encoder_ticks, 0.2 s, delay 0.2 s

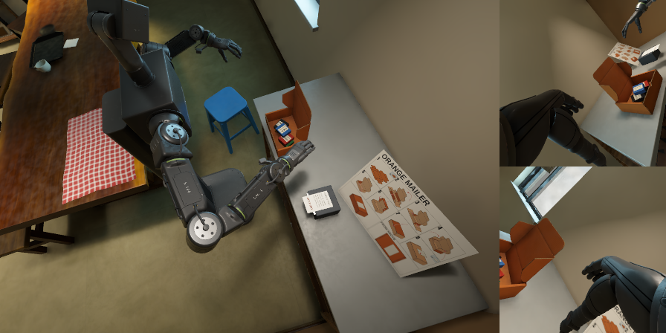R joints 46 86 -70 121 23 -9 50, 494 -284 285, 45 19 -87, 74 48 48, 78, tips 12 -6 105, 18 85 105, 3 84 105, -10 85 102, -23 83 88. L joints -35 43 40 126 94 -55 -41, 380 349 287, 36 -25 -90, -74 52 -44, 78, tips 13 6 105, 17 -84 106, 3 -85 105, -11 -85 102, -23 -84 88. Torso joints 901. Base. Camera 284 -682 1119, 0 45 -89, 95 -28 -14
2575,3026,1252,3422,2308,1941,2621,78,12,-6,105,18,85,105,3,84,105,-10,85,102,-23,83,88,1650,2537,2507,3478,3117,1424,1579,78,13,6,105,17,-84,106,3,-85,105,-11,-85,102,-23,-84,88,901,0,0,2048

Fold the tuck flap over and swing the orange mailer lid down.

2470,2798,1482,3381,2355,1690,2567,78,12,-7,105,18,85,105,3,85,105,-10,85,102,-24,85,88,1649,2535,2507,3479,3118,1424,1576,79,13,7,105,17,-84,106,3,-85,106,-11,-86,102,-23,-84,88,902,0,0,2048
